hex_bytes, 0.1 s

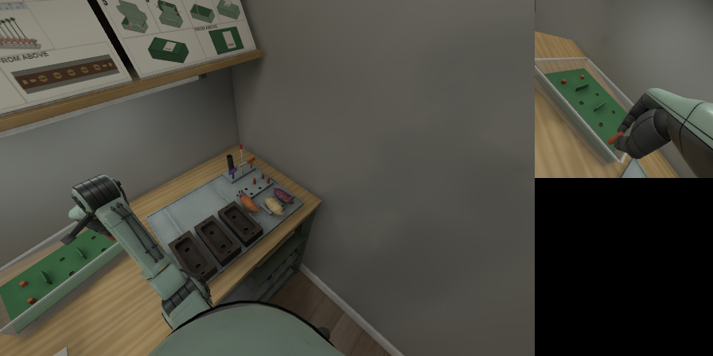R -517 581 337, -4 100 2, -93 -5 38, 1, tips 20 41 149, 22 69 150, 8 54 76, -13 52 67. Base. Camera 748, 0 71 70, 100 0 0

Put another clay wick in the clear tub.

8E68B18227E68107A9FFF800800800800800800800800800800800800800800800
